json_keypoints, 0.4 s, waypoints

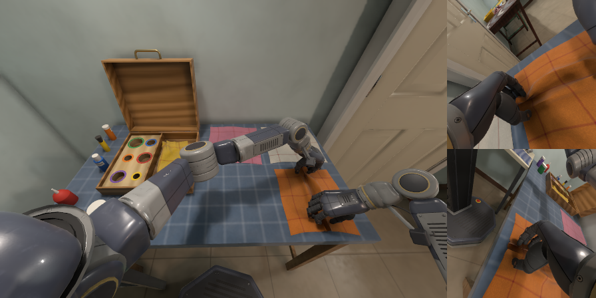R 369 -243 15, 0 1 -100, -15 99 1, 35, tips 14 17 124, 21 60 123, 4 73 124, -13 69 121, -28 72 109. L 560 -208 15, 0 -1 -100, -32 95 -1, 36, tips 15 -14 124, 21 -59 123, 4 -71 124, -13 -68 122, -28 -71 109. Base. Head 14 46. Camera 108 19 535, 68 17 -72, 25 -97 0
{"right": {"points": [369.2, -243.9, 134.6, 373.0, -269.9, 14.4, 364.9, -215.8, 14.8], "thumb": [14.1, 16.7, 123.9], "index": [21.0, 59.9, 122.8], "middle": [4.1, 72.9, 124.1], "ring": [-12.8, 69.4, 121.4], "little": [-27.9, 71.9, 108.7]}, "left": {"points": [559.4, -206.9, 134.7, 550.8, -181.9, 14.3, 568.5, -234.7, 15.0], "thumb": [14.6, -14.4, 123.9], "index": [20.5, -59.2, 122.9], "middle": [4.2, -70.9, 124.0], "ring": [-12.5, -68.5, 122.0], "little": [-27.8, -70.6, 109.4]}, "base": [0.0, 0.0, 0.000], "head": [0.248, 0.800]}

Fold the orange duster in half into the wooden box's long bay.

{"right": {"points": [370.5, -242.5, 128.6, 370.9, -249.7, 8.4, 367.9, -229.9, 8.9], "thumb": [18.5, 56.3, 111.6], "index": [19.9, 40.4, 117.8], "middle": [4.0, 55.9, 121.7], "ring": [-12.8, 57.6, 121.5], "little": [-27.5, 59.5, 108.8]}, "left": {"points": [559.6, -207.3, 128.5, 556.8, -200.6, 8.3, 563.1, -219.6, 8.7], "thumb": [18.1, -55.9, 112.2], "index": [19.8, -40.3, 117.7], "middle": [4.3, -54.1, 121.5], "ring": [-12.6, -56.5, 121.6], "little": [-27.5, -58.5, 109.4]}, "base": [-0.1, 0.2, 0.000]}
